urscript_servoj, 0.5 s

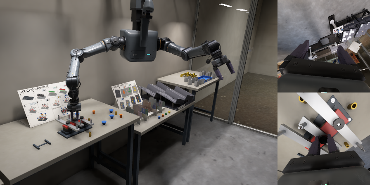R joints 27 74 -56 70 -59 -4 88, 347 -623 946, 0 0 -100, 15 99 0, 27. L joints 78 8 -22 37 -18 -87 21, 808 308 1358, 43 37 -83, -9 93 36, 94. Torso joints 631. Base. Camera 1877 -743 1658, -88 36 -31, 36 93 5
servoj([0.4779, 1.2982, -0.9786, 1.2256, -1.0356, -0.0716, 1.5422]) # right
rq_move(182) # right
servoj([1.3603, 0.1415, -0.3873, 0.6488, -0.3146, -1.5256, 0.3642]) # left
rq_move(0) # left
set_torso([0.631])
set_base([0.000, 0.000, 0.0000])

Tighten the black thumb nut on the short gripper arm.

servoj([0.3591, 1.2762, -0.8043, 1.2175, -1.0749, -0.1182, 2.5369]) # right
rq_move(255) # right
servoj([1.3580, 0.1420, -0.3867, 0.6522, -0.3153, -1.5271, 0.3649]) # left
set_base([0.000, 0.000, 0.0001])
